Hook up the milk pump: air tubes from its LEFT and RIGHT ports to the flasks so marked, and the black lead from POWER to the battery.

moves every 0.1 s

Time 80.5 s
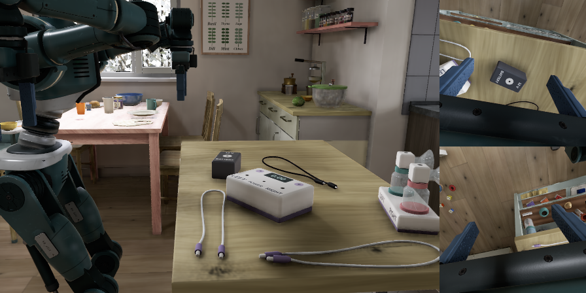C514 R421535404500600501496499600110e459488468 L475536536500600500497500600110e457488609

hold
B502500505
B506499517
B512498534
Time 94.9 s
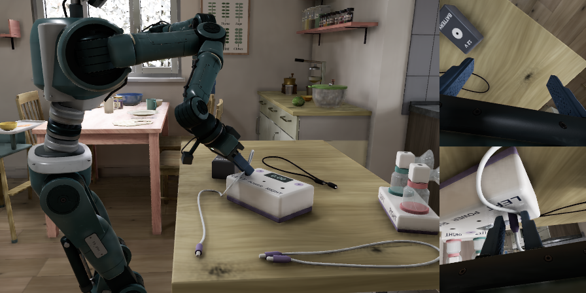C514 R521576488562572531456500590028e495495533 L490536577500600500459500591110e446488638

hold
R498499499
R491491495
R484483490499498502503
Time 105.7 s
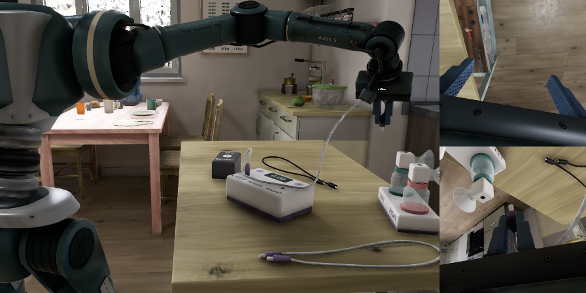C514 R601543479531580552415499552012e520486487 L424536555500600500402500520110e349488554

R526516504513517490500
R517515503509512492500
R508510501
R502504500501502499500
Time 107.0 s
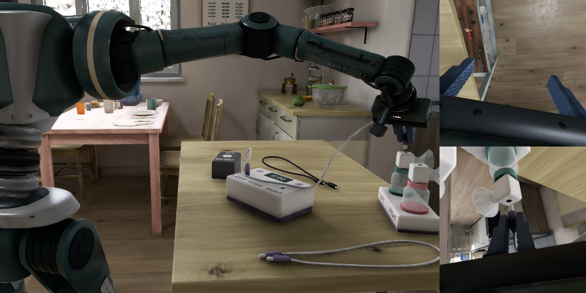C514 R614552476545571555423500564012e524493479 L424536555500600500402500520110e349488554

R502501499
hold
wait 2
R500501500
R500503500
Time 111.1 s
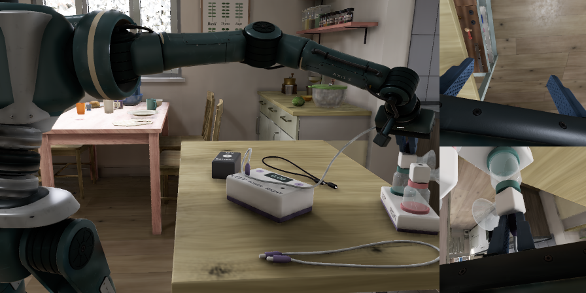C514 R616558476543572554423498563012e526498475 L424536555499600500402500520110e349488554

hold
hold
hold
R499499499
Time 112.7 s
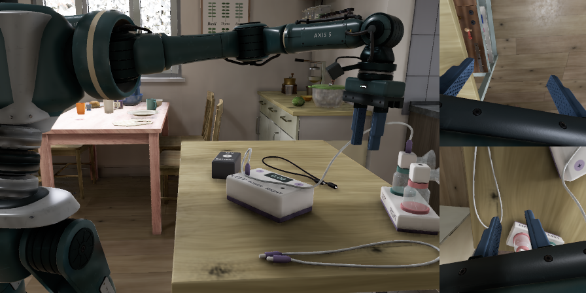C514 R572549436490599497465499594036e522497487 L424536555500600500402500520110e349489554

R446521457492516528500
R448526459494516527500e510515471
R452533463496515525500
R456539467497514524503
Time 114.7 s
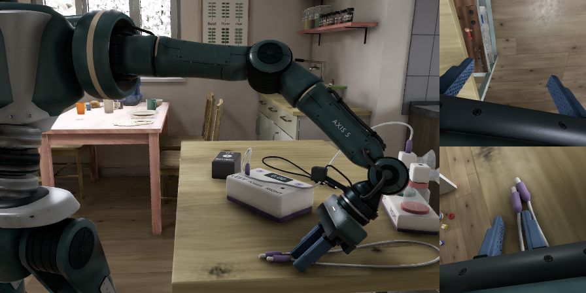C514 R538594408434575505507500600028e527509446 L424536554500600500402500520110e349488554

R496501506500500500500
R493501509
R490501510
R487501508
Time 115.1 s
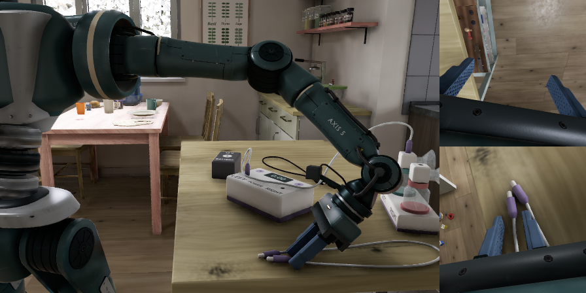C514 R536594411435576504507500600028e528509452 L424536555500600500402500520110e349488554

R486501503
R488501499500500500472
R491502498
R495500499
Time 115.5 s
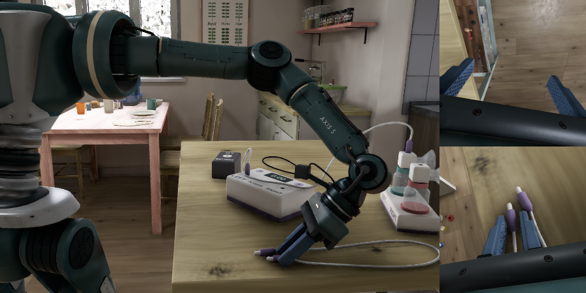C514 R531594411435576504507500600017e528509457 L424536555500600500402500520110e349488554

R497486500
R499471500
R501467501e500492518
R501473501
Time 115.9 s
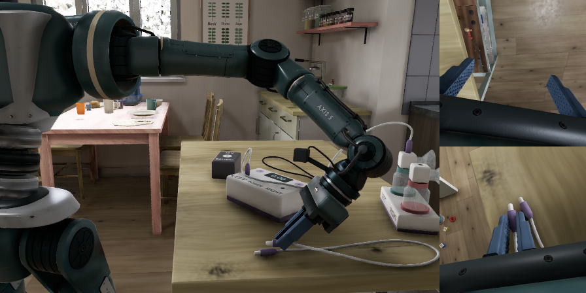C514 R531585411435576504507500600012e528507463 L424536555500600500402500520110e349488554

R500484500
hold
hold
hold
hold
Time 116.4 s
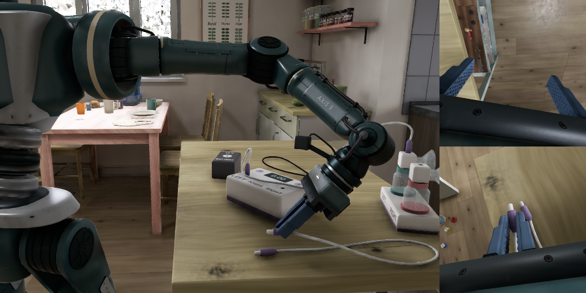C514 R531580412435575505507500600012e528506465 L424536555500600500402500520110e349488554

R501488504500497493500
R503474509500494486500
R505467518500490478500
R506467524500487473500
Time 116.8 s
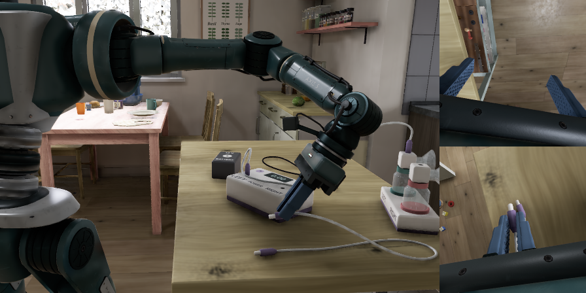C514 R532572415450587500498499600012e525502479 L424536555500600500402500520110e349488554

R507471529502486470500
R507477533504486470500
R507483536506486470500
R507487538507486471500
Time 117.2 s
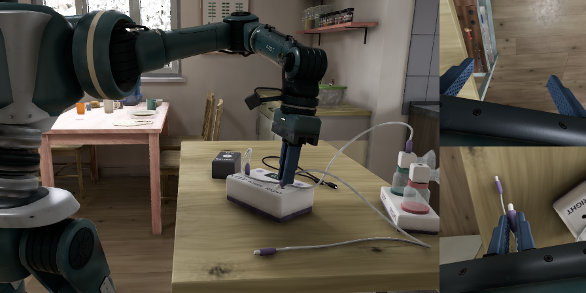C514 R535562427488599498479500598012e514489499 L424536555499600500402500520110e349488554

R507492539509486471500
R507496540511486471500
R506500541513486472500
R506504541513485473500
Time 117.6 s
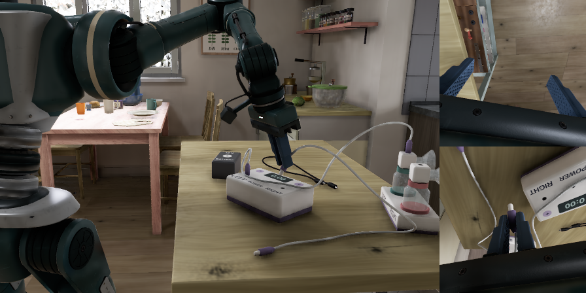C514 R537559447534592517457499590012e506476504 L424536555500600500402500520110e349488554

R506509540514486474500
R505513536514487476500
R503515527512490481500
R502515517509493488500
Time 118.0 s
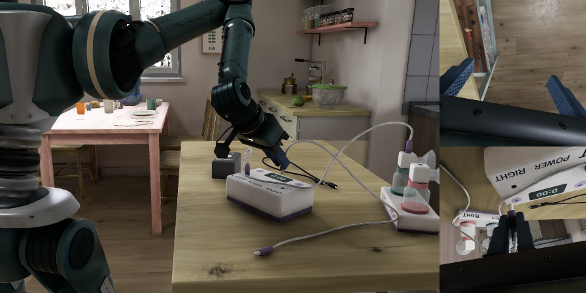C514 R539564461557571542441500581012e512475495 L424536555500600500402500520110e349488554

R501510509505496494500
hold
hold
hold
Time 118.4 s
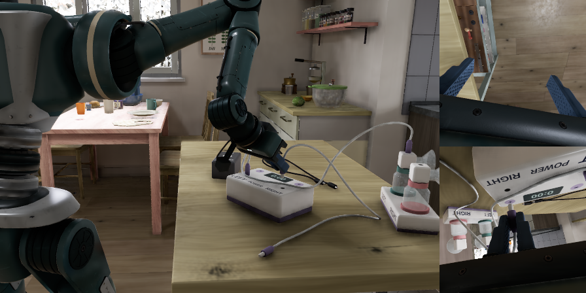C514 R539567464559566547438500579012e515478491 L424536555500600500402500520110e349488554

hold
R500509499
R500516498
R500512498
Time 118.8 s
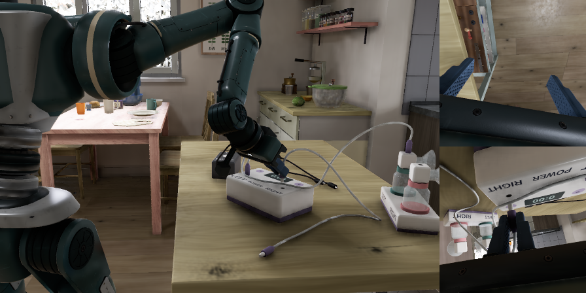C514 R539569464559566547438500579012e517480489 L424536555500600500402500520110e349488554

hold
hold
hold
hold
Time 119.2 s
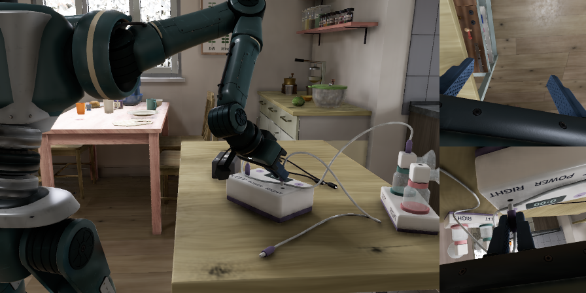C514 R539571463559566547438500579012e517480489 L424536555500600500402500520110e349488554

R500501500
R500502501
R500504501
R501506501
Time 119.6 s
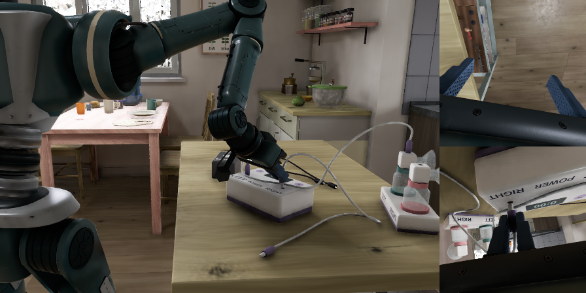C514 R539572463559566547438500579012e517481488 L424536555500600500402500520110e349488554

R502505502
R503504503
R503503503
R502504501
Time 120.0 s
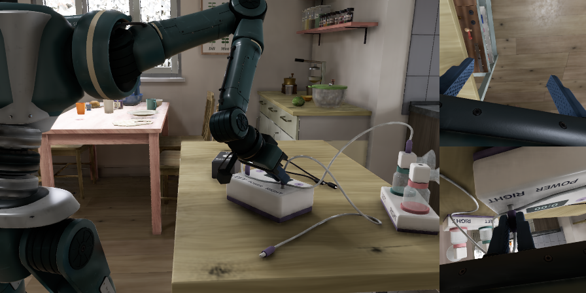C514 R540573464559566547439500579012e518481488 L424536555500600500402500520110e349488554

R501506500
R501508500499500501500
R501507500
R501508500498500502500
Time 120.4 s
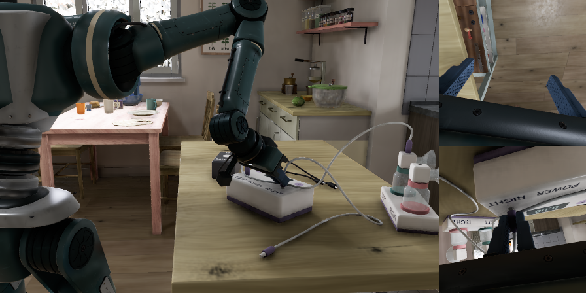C514 R540575464559566547438500579012e518482487 L424536555500600500402500520110e349488554

R501510500498500503500
R500511500
R500511500498500503500
R500512500498500504500
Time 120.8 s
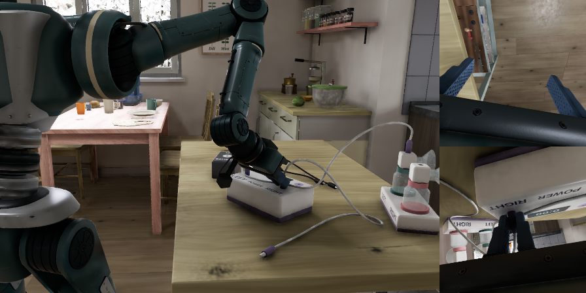C514 R540576464559566546438500579012e519483487 L424536555500600500402500520110e349488554

R500514500
R500515500498500504500
R501515500
R501517500
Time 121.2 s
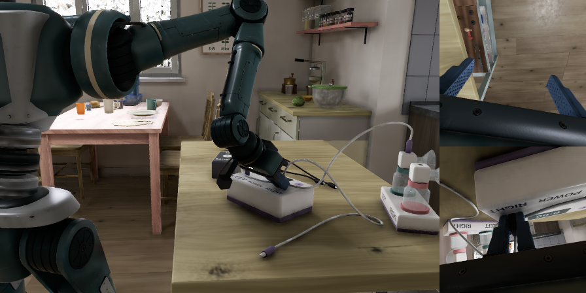C514 R540577464558567546438500579012e519483487 L423536555500600500402500520110e349488554

R502502500500500501500
hold
hold
hold
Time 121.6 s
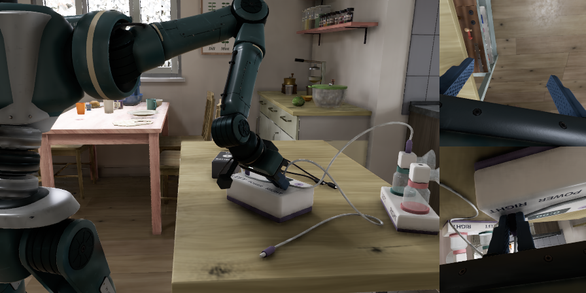C514 R540577464558567546438499579012e519483487 L424536555500600500402500520110e349489554

hold
hold
R502500500
R502498500
hold
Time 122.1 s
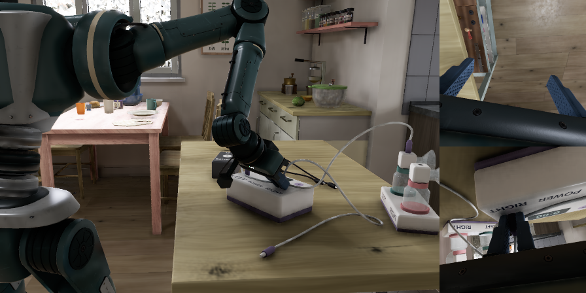C514 R540577464557568546438499579012e518483487 L424536555500600500402500520110e349489554

hold
hold
R500500500500500500500
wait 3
R500500500500500500516
hold
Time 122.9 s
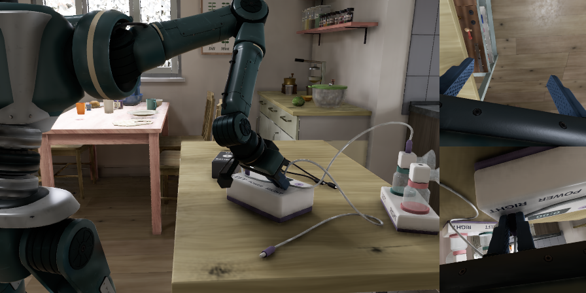C514 R540577464557568546438499579014e518483488 L424536555500600500402500520110e349488554

hold
hold
R497496497
R490486491499500500500
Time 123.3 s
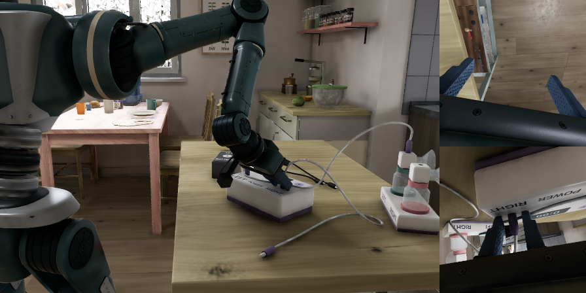C514 R540576464557568546438499579028e518483488 L424536555500600500402500520110e349488554

R486482486496499504504
R488487481488497514500
R492495478482496522506
R493498473478496525500
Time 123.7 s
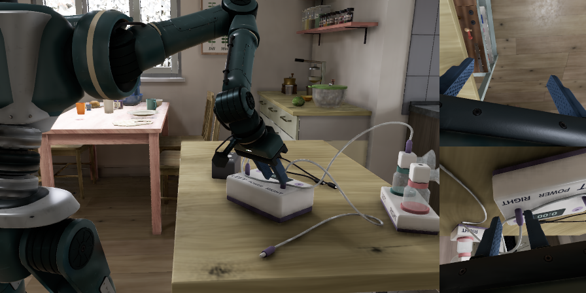C514 R535571457546580539436500577034e512481498 L424536555500600500402500520110e349488554

R493500469477496525500
R493501467477496525500
R492502466476495525504
R492503466476495524500
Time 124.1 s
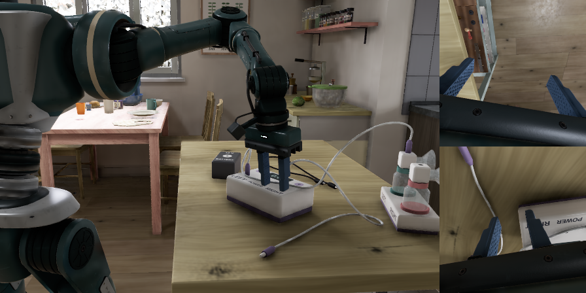C514 R532571442506600505430500572038e508489507 L424536555500600500402500520110e349488554

R492504465476496524500
R492505465475496524500
R493508465475496523505
R494511468476496521500
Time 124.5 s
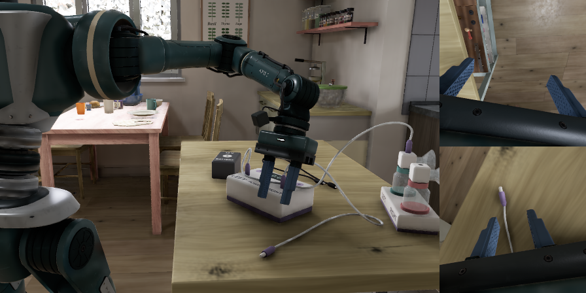C514 R529573429476593473426501567043e508506509 L424536555500600500402500520110e349488554

R495513473479496518500
R497514481484497514500
R498513488489498509500
hold
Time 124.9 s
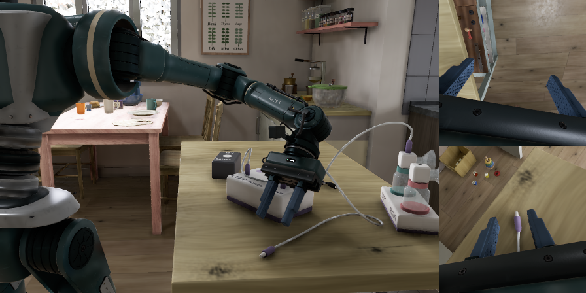C514 R527579419457573447423501564043e508522507 L424536555500600500402500520110e349488554

R499502499
hold
hold
R499512500500502501490
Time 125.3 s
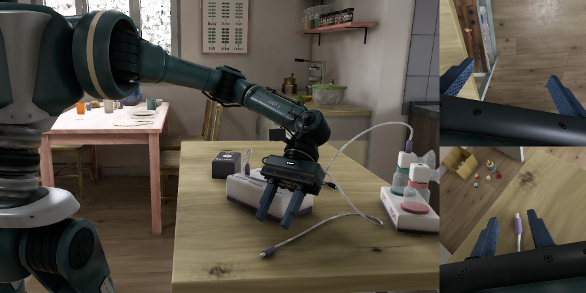C514 R527580418457571445422501563043e507523507 L424536555500600500402500520110e349488554

R498524500500504501482
R498529499500504501500
R498527499501504501500
R498521500
